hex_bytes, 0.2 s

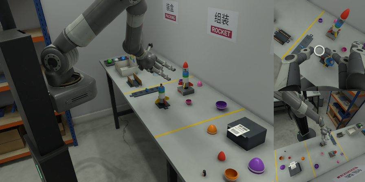R 56 546 1297, 40 78 49, 79 -2 -61, 32, tips 0 -30 176, 30 109 170, 0 25 178, -30 101 173. Camera 742, -4 46 89, 100 10 0

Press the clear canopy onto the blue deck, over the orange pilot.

75F97A7386E57FF969E39800800800800800800800800800800800800
